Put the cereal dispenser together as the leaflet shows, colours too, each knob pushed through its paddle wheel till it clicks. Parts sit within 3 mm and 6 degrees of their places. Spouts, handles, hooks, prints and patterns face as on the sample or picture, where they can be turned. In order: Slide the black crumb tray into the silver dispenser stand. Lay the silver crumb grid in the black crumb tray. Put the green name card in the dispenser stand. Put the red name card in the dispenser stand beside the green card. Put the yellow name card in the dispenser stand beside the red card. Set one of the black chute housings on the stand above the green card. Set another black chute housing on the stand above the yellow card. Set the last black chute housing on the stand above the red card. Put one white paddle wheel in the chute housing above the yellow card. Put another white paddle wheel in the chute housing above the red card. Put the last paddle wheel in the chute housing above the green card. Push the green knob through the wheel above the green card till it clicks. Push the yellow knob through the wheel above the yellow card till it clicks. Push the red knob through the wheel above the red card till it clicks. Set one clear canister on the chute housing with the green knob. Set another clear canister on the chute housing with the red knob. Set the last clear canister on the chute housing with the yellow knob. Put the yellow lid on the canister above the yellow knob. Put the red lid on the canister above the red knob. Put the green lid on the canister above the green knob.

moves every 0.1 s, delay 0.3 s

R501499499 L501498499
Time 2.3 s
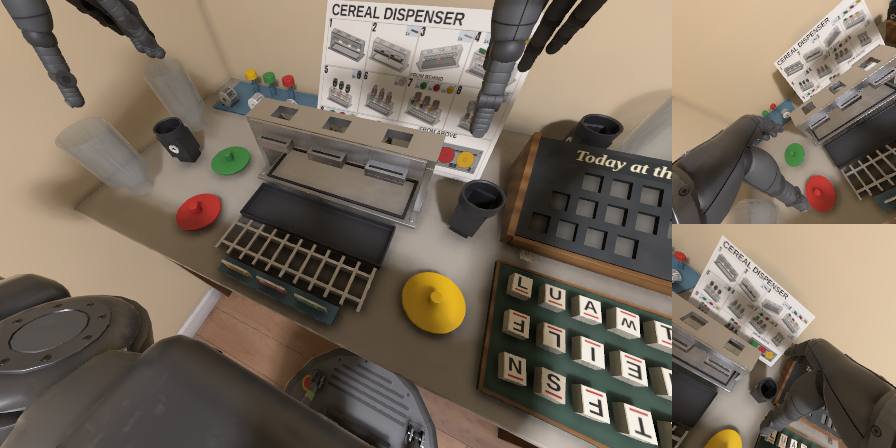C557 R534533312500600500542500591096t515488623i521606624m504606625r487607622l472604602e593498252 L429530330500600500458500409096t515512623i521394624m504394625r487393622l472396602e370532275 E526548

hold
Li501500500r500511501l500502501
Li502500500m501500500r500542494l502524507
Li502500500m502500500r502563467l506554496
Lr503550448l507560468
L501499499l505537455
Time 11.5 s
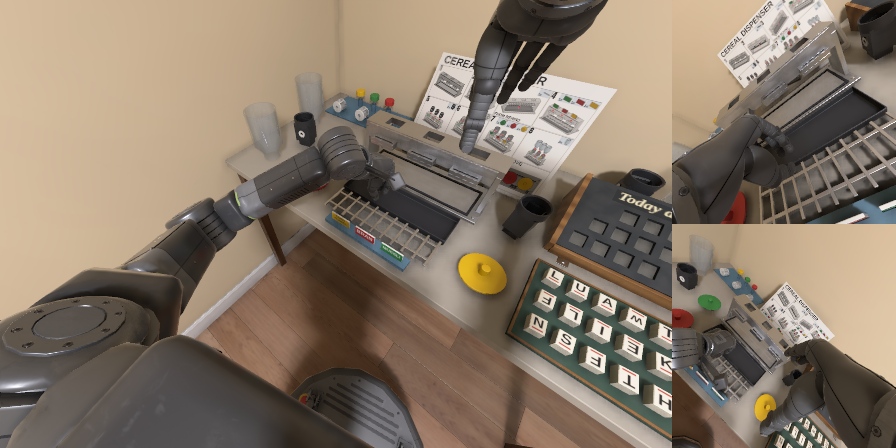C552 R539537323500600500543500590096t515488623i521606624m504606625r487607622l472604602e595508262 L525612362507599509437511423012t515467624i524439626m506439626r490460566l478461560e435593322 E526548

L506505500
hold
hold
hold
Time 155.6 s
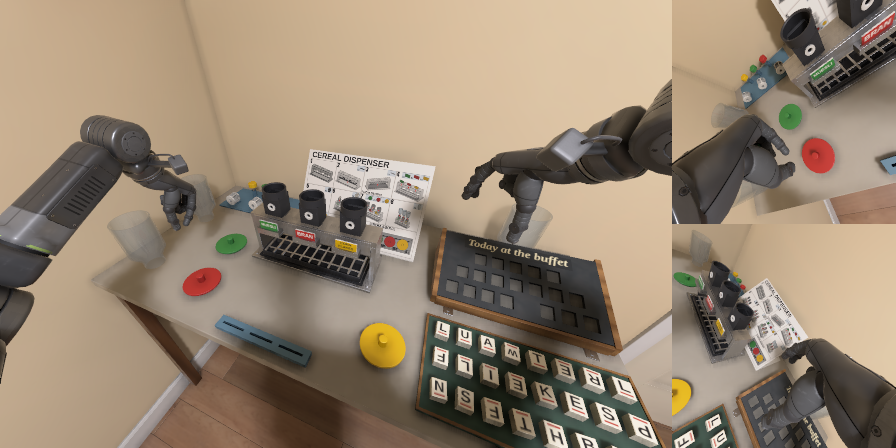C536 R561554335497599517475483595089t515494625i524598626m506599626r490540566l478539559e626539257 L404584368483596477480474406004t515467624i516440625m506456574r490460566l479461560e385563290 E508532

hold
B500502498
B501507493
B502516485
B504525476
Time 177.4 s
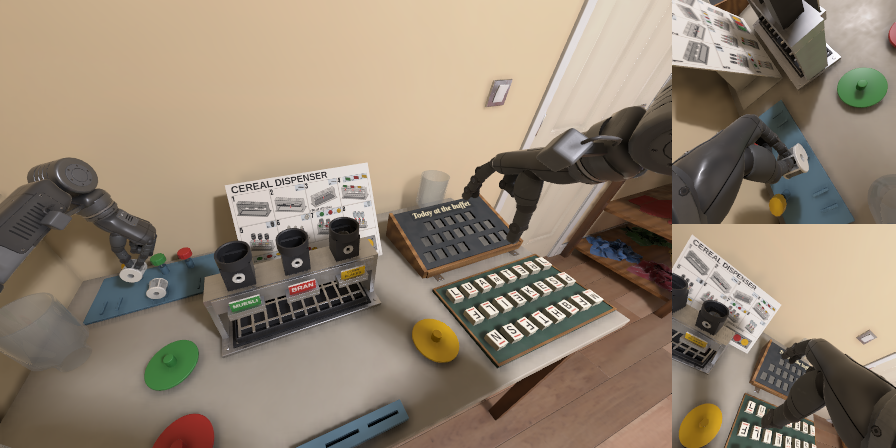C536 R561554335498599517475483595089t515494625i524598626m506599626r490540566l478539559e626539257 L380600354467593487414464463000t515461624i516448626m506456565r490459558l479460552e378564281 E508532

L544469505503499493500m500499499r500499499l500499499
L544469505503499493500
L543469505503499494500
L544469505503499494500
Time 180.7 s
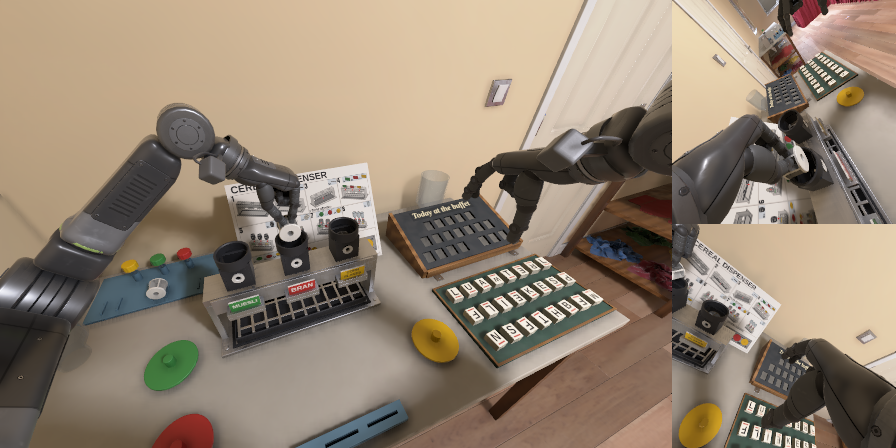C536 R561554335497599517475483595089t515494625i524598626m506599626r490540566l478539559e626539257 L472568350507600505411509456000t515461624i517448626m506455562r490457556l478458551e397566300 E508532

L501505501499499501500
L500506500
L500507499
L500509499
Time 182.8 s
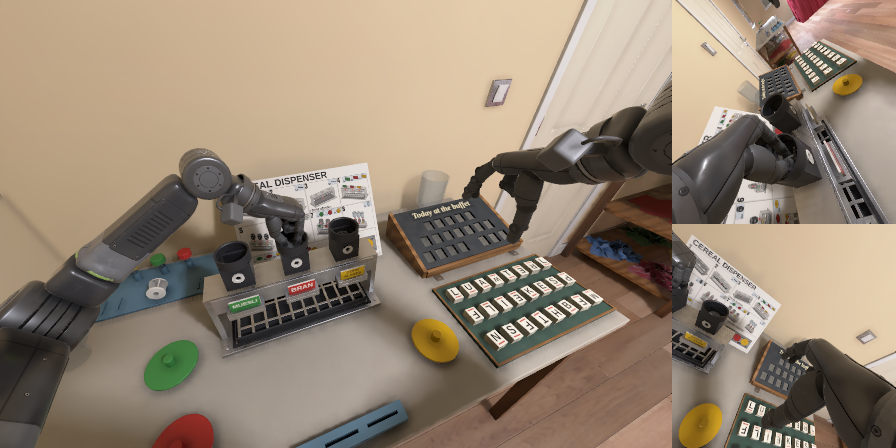C536 R561554335497599517475483595089t515494625i524598626m506599626r490540566l478539559e626539257 L473586351506600504411507455000t515461624i517448626m506455562r490457556l478458551e395575296 E508532

L500499499t500502500i500499500
L500495499i500498499
L500489499t500502499i499495500
L500481499t501504499i499489499m500501504r500502503l500501503
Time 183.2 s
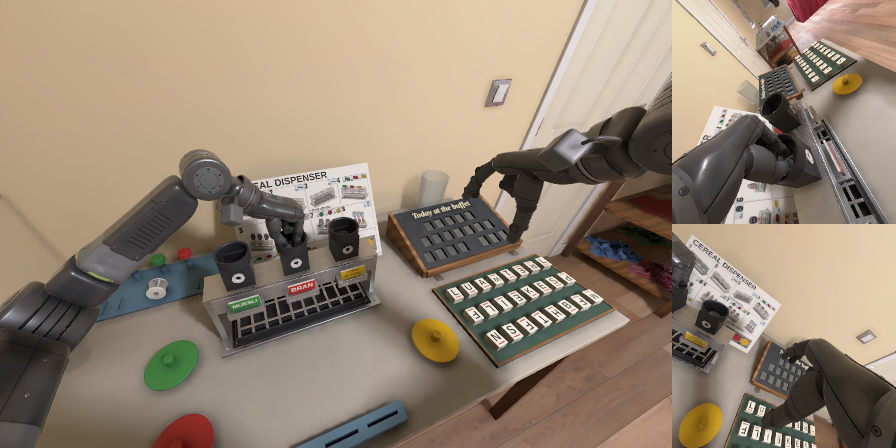C536 R561554335497599517475483595089t515494625i524598626m506599626r490540566l478539559e626539257 L473586351506600504411507455000t515463625i517448626m506455562r490457556l478458551e395575296 E508532

L500475499t501505499i499487498m500502507r500503504
L500472499t500503500i499492498m500501508r500502507l501502506
L500473499t500499501i500498501
L499478499i500501501m500500505r500500504l500500503
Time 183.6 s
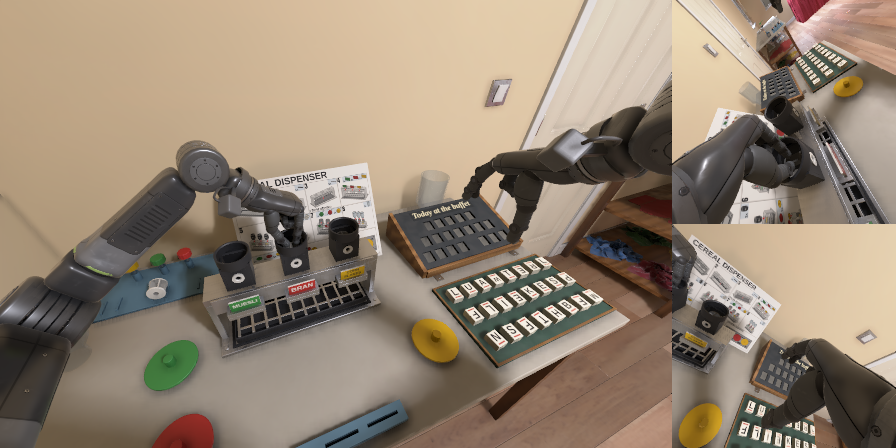C536 R561554335497599517475483595089t515494625i524598626m506599626r490540566l478539559e626539257 L473580351506600504411507454004t515468624i516441625m506456566r490459559l478459553e396572298 E508532

L500484499m500500502r500500502l500500502
L500492498m500500502r500500502l500500502
hold
L499499499
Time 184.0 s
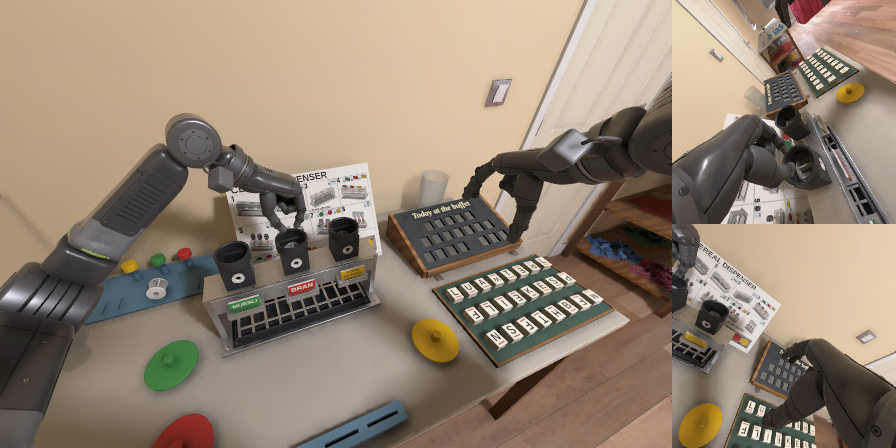C536 R561554335497599517475483595089t515494625i524598626m506599626r490540566l478539559e626539257 L473571351506600504411507454004t515467625i516439625m507457573r490460564l478460558e397568300 E508532

hold
hold
R500496498 L500496499
R500490498e498500503 L500490498501500500500e503494500
R499481498501500500500e497496505 L500481498e506488499
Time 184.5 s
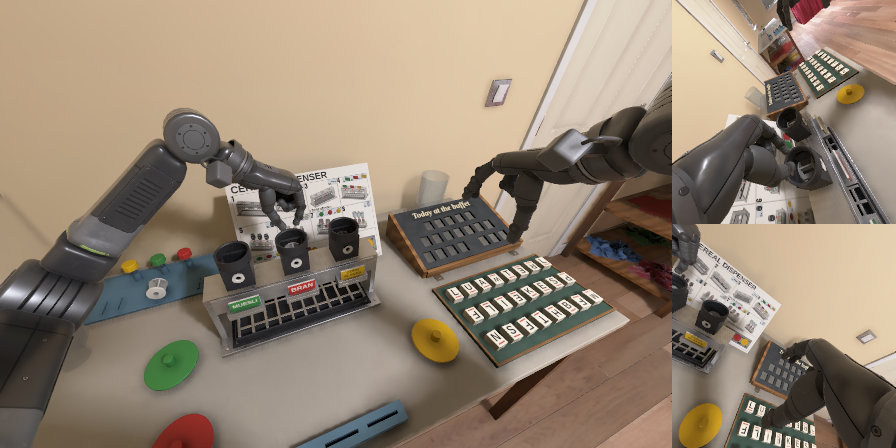C536 R561554335497599517475483595089t515494625i524598626m506599626r490540566l478539559e626539257 L473571351506600504411507455004t515467625i516439625m507457574r490460566l478460559e398567300 E508532

R499474498e496491505 L500473498e508482498
R500470498e495485505 L499470498m500500501e509479499
R500472499e495484504 L500473499e507479499
R500477500e496484503 L500477500e506481498
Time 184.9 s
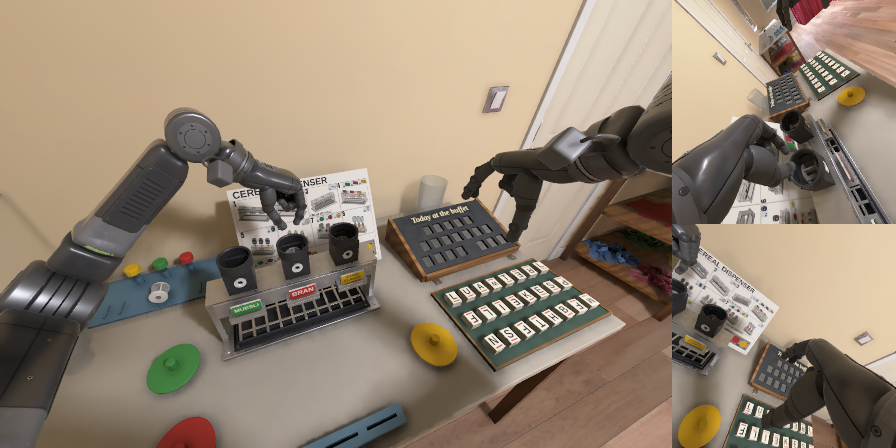C535 R561553337497598518475482595089t515494625i524598626m506599626r490540566l478539559e625543261 L473569353506600505411508455004t515467625i516439625m507457574r490460566l478460559e400569302 E508532

R500480500e497484501 L500480500e505481498
R500478500e497483501 L500478499e504481498
R499479499e497484502 L499480499e504482498
R499481499e497485502 L499481499e505483498
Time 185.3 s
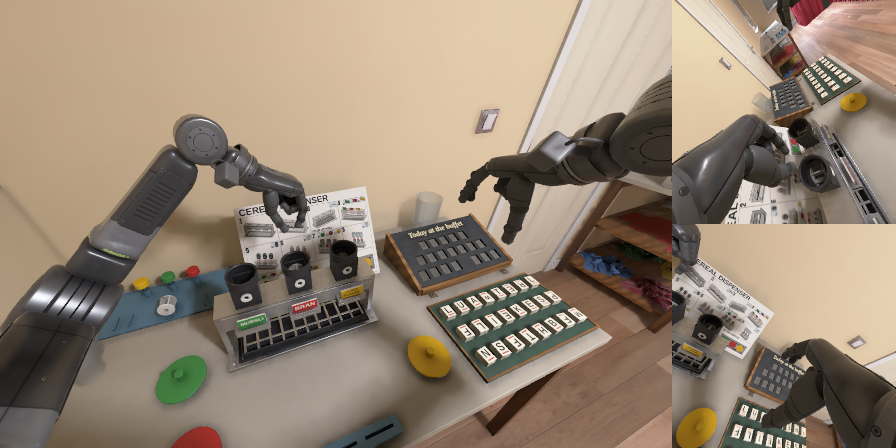C534 R562553341497598518475482595089t515494625i524598626m506599626r490540566l478539559e624547266 L474570357506600505411508455004t515467625i516439625m507457575r490460566l478460559e403571306 E508532

R500487499500500500500e498488500 L500487500e504487497
Re499496501 Le504495499
R500499500
hold
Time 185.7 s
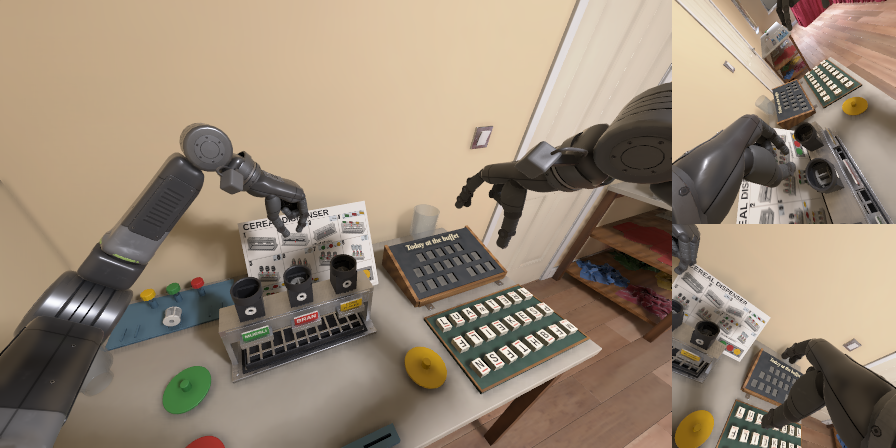C533 R562556343497598517475482595089t515494625i524598626m506599626r490540566l478539559e623550269 L474572359506600505411508454004t515467625i516439625m507457575r490460566l478460559e405574307 E508532

R499497499500500500500 L499497499500500500500
hold
hold
L497501499
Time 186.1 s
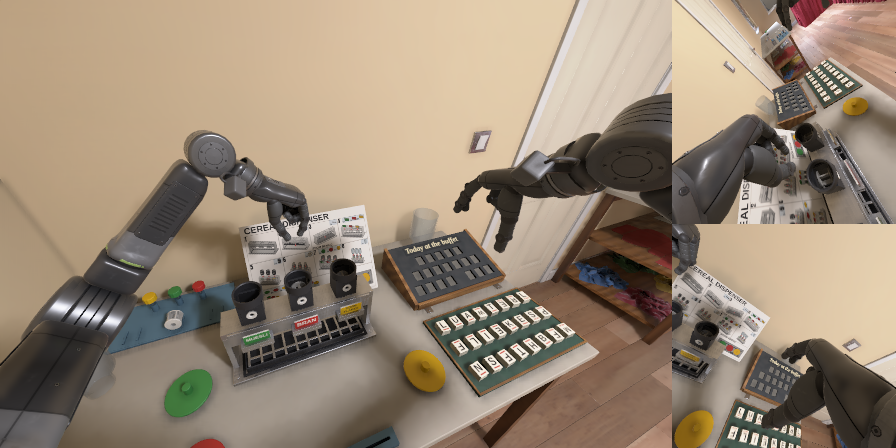C532 R562556343497598517475483595089t515494625i524598626m506599626r490540566l478539559e623551269 L474573360506600505411507455004t515467625i516439625m507457575r490460566l478460559e405575307 E508532

L493504499499500501500
L485510500499500503500
L476517502498501504500
L468525503498501505500
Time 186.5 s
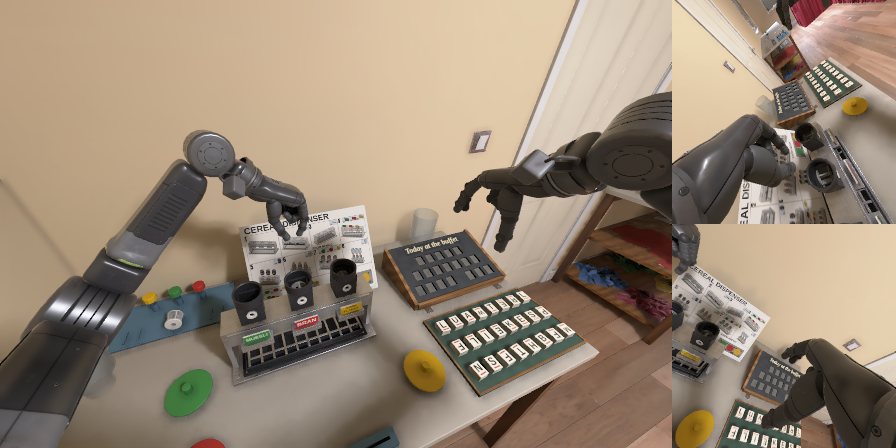C532 R562556343497599517475483595089t515494625i524598626m506599626r490540566l478539559e623551269 L473574360505600504411507455004t515467625i516439625m507457575r490460566l478460559e404575307 E508532

L462529503497501506500
L459531504497501507500
L459532504497502507500
L459533504497501507500
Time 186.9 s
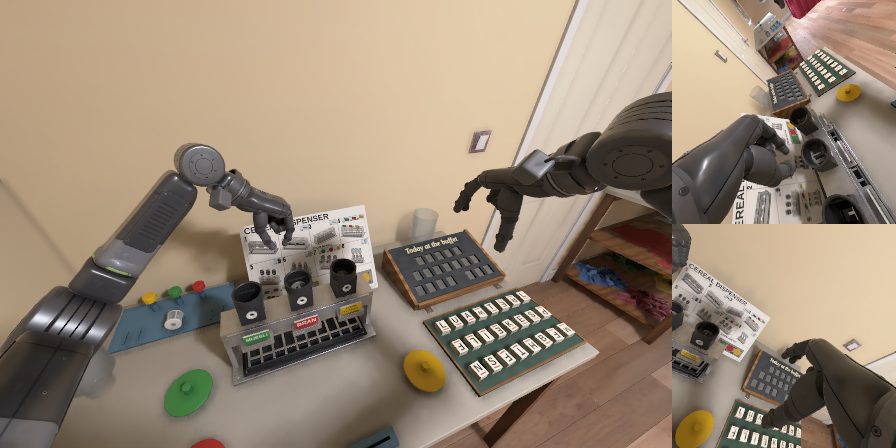C532 R562556343497599517475483595089t515494625i524598626m506599626r490540566l478539559e623551269 L461583361499600501410499455004t515467625i516439625m507457575r490460566l478460559e399577302 E508532

L459532504497501507500
L459532504497501507500
L459532504497501507500
L459532504497501507500
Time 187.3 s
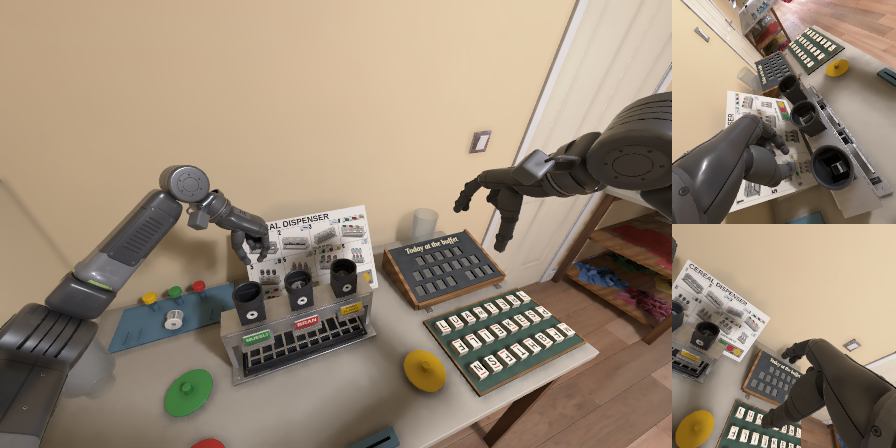C532 R562556343497599517475483595089t515494625i524598626m506599626r490540566l478539559e623551269 L443597363489599496410489457004t515467625i516439625m507457575r490460566l478460559e393580296 E508532

L460532504497501507500
L460532504497501507500
L459533503497501508500
L459532503497502508500
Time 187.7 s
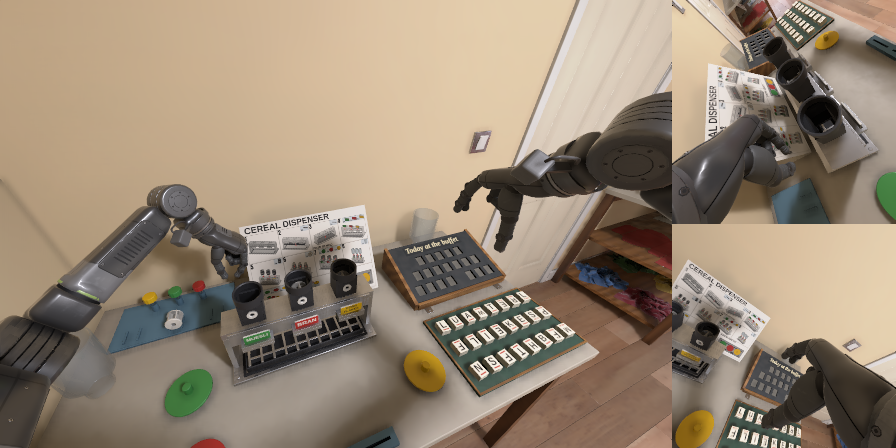C532 R562556343497599517475483595089t515494625i524598626m506599626r490540566l478539559e623551269 L427611364480598492411478460004t515467625i516439625m507457575r490460566l478460559e389581293 E508532

L459531504497502507500
L460532504497501507500
L460533504497501507500
L460532504497501507500
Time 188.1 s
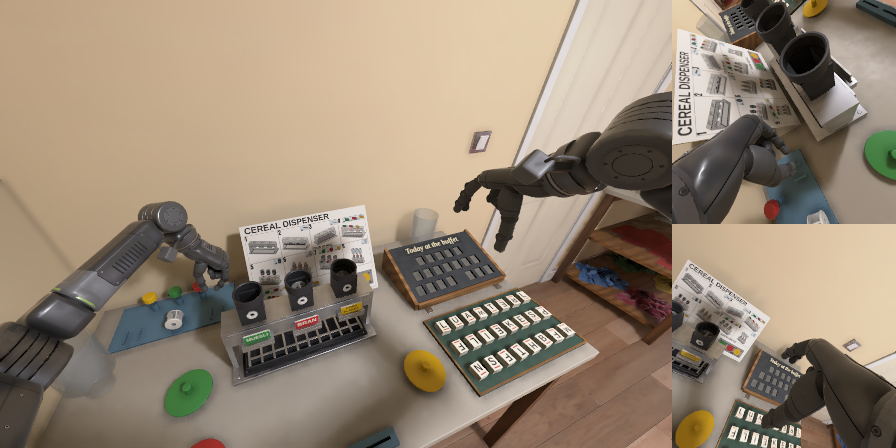C532 R562556344497599517475483595089t515494625i524598626m506599626r490540566l478539559e623551269 L411623365471595488413469462004t515467625i516439625m507457575r490460566l478460559e388582291 E508532

L460532504497501507500
L463529504498501507500
L467526503498502507500
L475520502499501505500
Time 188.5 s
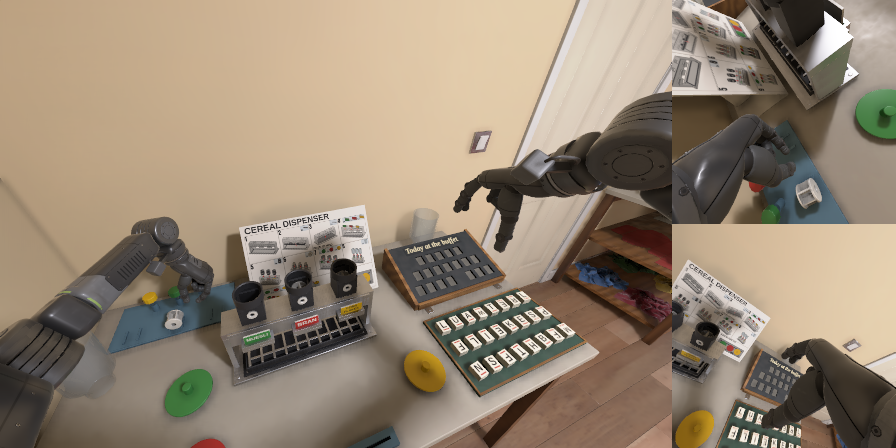C532 R562556343497599517475483595089t515494625i524598626m506599626r490540566l478539559e623551269 L392638367461591483416458466004t515467625i516439625m507457575r490460566l478460559e392583294 E508532

L483513501499501503500
L492506500
L497500500
L500499499500500501500
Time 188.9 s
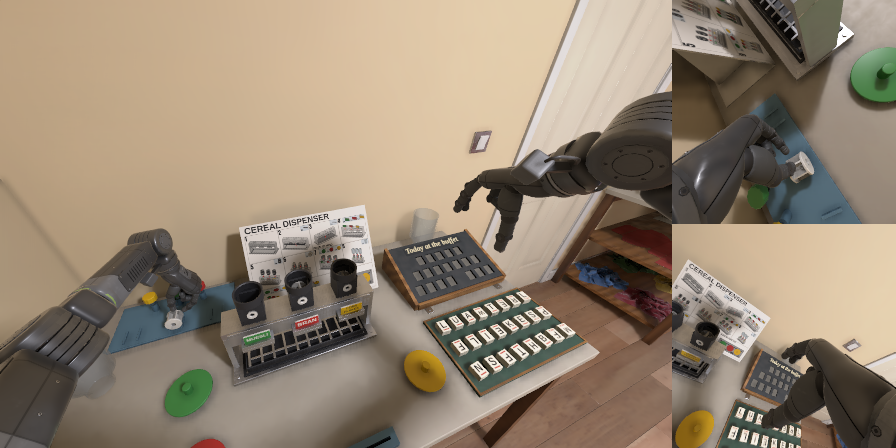C532 R562556343497599517475483595089t515494625i524598626m506599626r490540566l478539559e623551269 L381647368456588481418452468004t515467625i516439625m507457575r490460566l478460559e396583298 E508532

hold
hold
hold
hold
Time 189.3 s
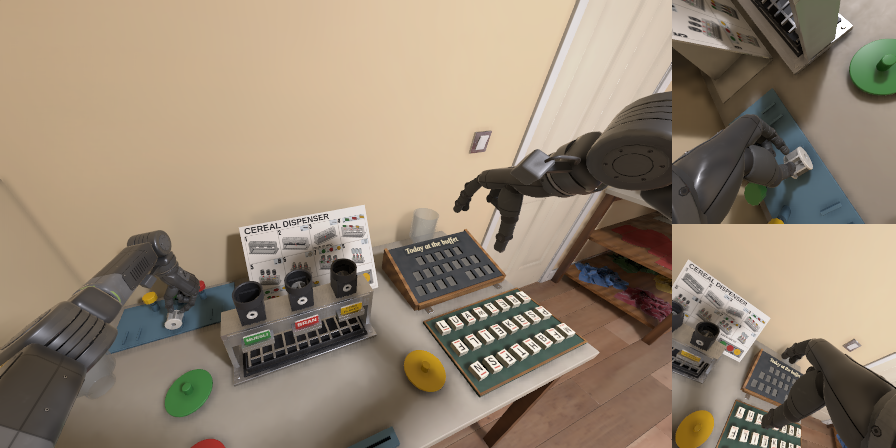C532 R562556343497599517475483595089t515494625i524598626m506599626r490540566l478539559e623551269 L380648368454587481419450469004t515467625i516439625m507457575r490460566l478460559e398582300 E508532

hold
hold
L501498499
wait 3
L499503498
L496508497
L495511496
L495509496
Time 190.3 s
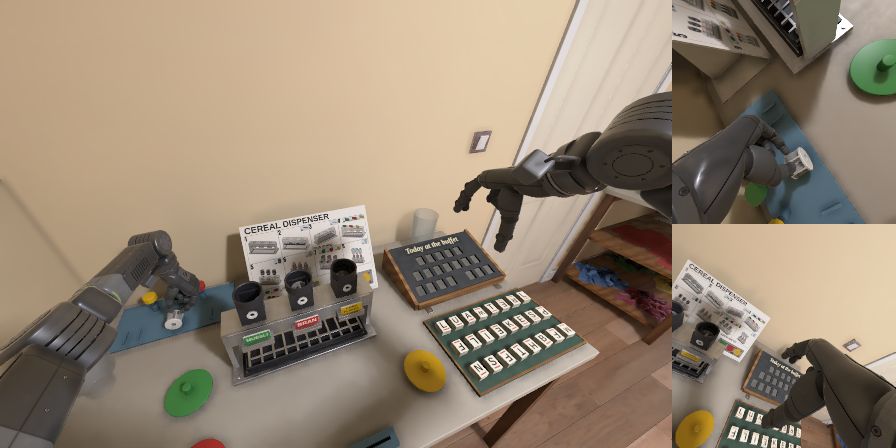C532 R562556343497599517475483595089t515494625i524598626m506599626r490540566l478539559e623551269 L380648368454587481419450469004t515467625i516439625m507457575r490460566l478460559e398582300 E508532

L497505497
hold
hold
L500500499t500498499i500501500
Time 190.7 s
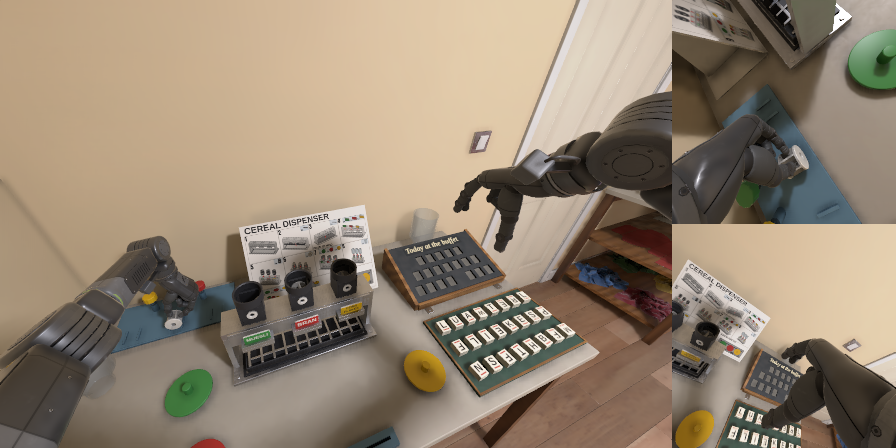C532 R562556343497599517475483595089t515494625i524598626m506599626r490540566l478539559e624551269 L378652367454587481419450469004t515467625i516439625m507457575r490460566l478460559e400583300 E508532

Li500503500
L500500499
Lt500499500i500504501
Li500504501
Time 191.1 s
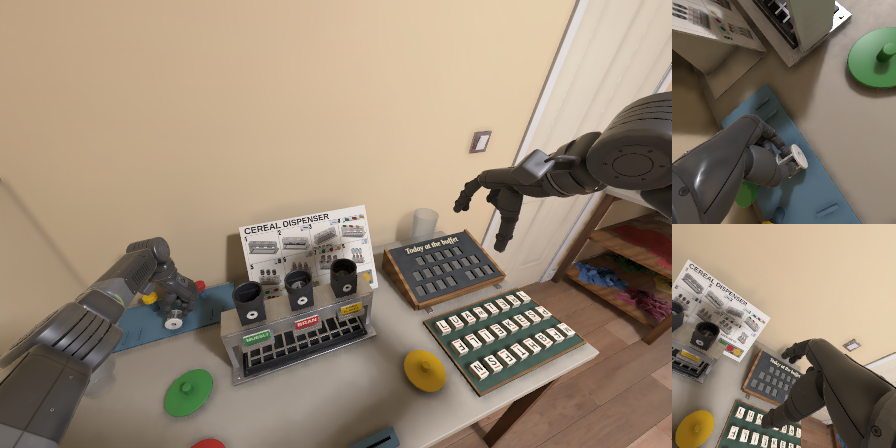C532 R562556343497599517475483595089t515494625i524598626m506599626r490540566l478539559e623551269 L377653367454587481419450469004t515467625i516439625m507457575r490460566l478460559e400583300 E508532

Li501505500
Lt500497499i501505499
L501499499500499500500t500492498i501507498m500500499r500500499
L500494499t500490497i501508497m500500497r500500497l501500498
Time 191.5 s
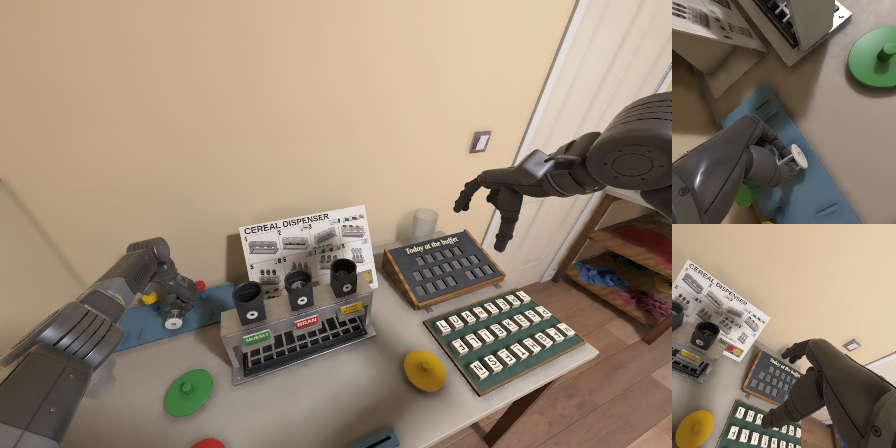C532 R562556344497599517475483595089t515494625i524598626m506599626r490540566l478539559e623551269 L377653367454587481419450469002t515468625i516444626m507457575r490460566l478460559e400583301 E508532

L501487498500500500500t500491498i501508497
L505476497500500499500t501491497i502509496m500500497r500500497l501500497
L511468496501500498500i502510496m500500497r500500497
L520463493502499495500t502491497m500500497l500500498e475495481
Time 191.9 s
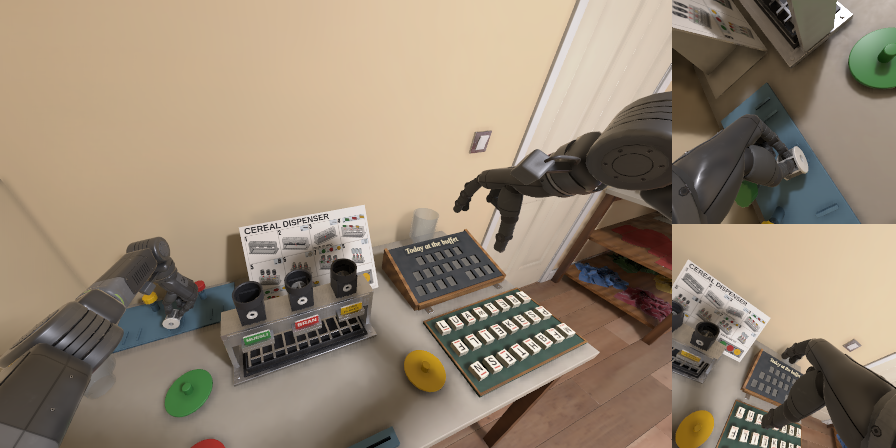C532 R562556343497599517475483595089t515494625i524598626m506599626r490540566l478539559e623551269 L377652367454587480419450468000t515463624i517449625m507456573r490460564l479460558e400583300 E508532

L528461490503499493500m500500497r500500497l500500498
L533460488504499492500m500500497l500500498
L534459488504499492500m500500497r500499497l500499498
L534459488504498491500
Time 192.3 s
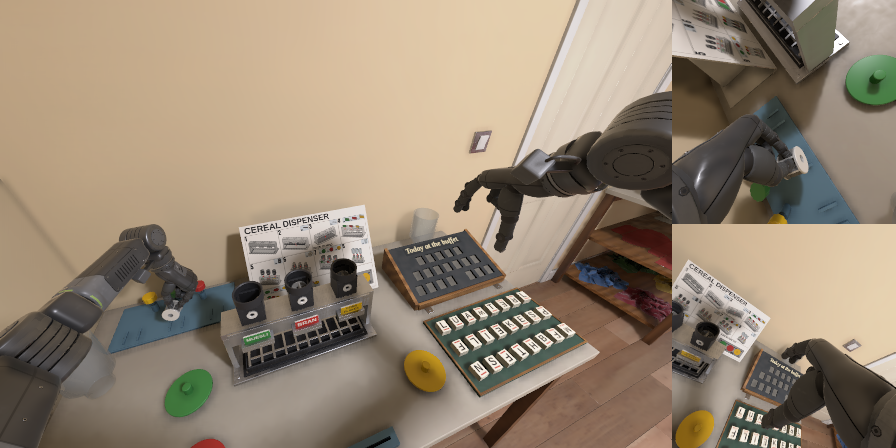C532 R562556343497599517475483595089t515494625i524598626m506599626r490540566l478539559e624551269 L383639366458589482417455467000t515462623i517449625m507456569r490460561l479460555e392582295 E508532

L534460489503498491500m500500497l500499498
L534460489503499492500r499499498
L534460489503499492500
L534459488504499491500m500499499r500499499l500499499
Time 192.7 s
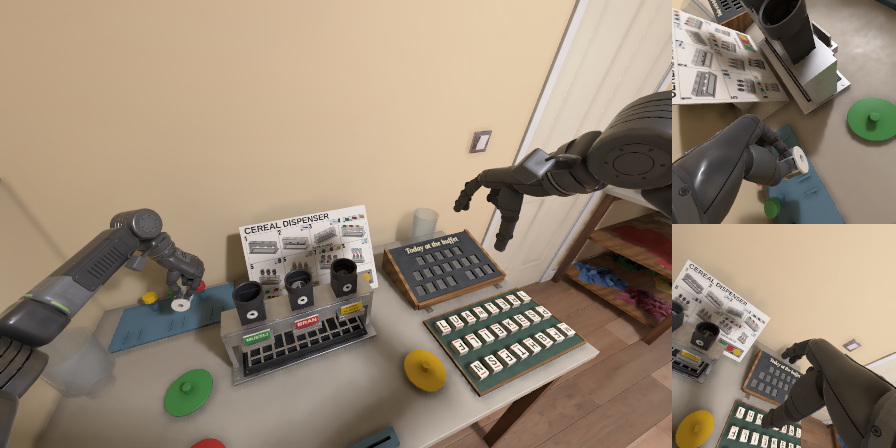C532 R562556343497599517475483595089t515494625i524598626m506599626r490540566l478539559e623551269 L397624362469594487414466463000t515462623i517449625m507456566r490459558l479459553e384580287 E508532

L534460488504499491500
L534460488504499492500
L534461488503499492500
L534461489503499491500
